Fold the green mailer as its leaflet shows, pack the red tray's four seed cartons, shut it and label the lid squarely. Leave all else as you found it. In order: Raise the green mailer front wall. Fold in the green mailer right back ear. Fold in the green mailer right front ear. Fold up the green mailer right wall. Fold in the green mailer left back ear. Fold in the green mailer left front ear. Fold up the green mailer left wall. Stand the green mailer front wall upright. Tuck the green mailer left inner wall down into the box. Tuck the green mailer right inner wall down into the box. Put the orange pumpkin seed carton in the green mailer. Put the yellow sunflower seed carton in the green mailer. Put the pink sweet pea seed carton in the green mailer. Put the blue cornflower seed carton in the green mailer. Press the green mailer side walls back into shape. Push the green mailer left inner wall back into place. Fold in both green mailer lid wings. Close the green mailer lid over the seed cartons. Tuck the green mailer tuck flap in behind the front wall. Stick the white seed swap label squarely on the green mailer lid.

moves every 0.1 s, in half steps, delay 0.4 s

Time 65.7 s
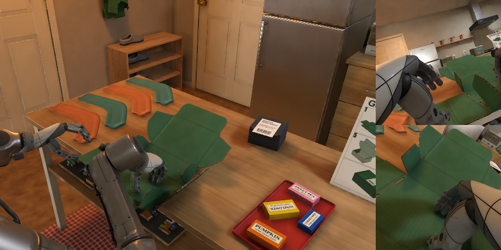C530 R468671452488599510558499582052t513517634i525584635m506585635r489585631e482651345 L413657477570569518450566443052t513483634i525415635m506415635r489414631e286611472

L477510494537498490500e494522487
L477510494537500490500e494520487
L477512494537500492500e496520488
L479510495534500493500e499518489
L488506498521500495500e500512494
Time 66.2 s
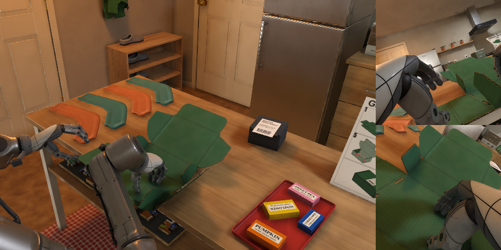C530 R468671452488599510558499582052t513517634i525584635m506585635r489585631e482651345 L412658478571565525452572449052t513483634i525415635m506415635r489414631e285614471

Rm500509503 Le503504499
L503500499
hold
hold
Le488518481
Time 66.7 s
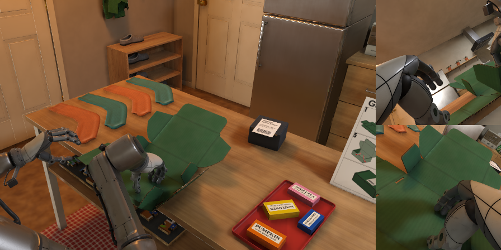C530 R468671452489599510558499581052t513517634i525584635m506585635r489585631e482652345 L406660477576548544459588475052t513483634i525415635m506415635r489414631e284618468

Le473536461
Le469546449
Le472548446
Le475548443
Le480550440
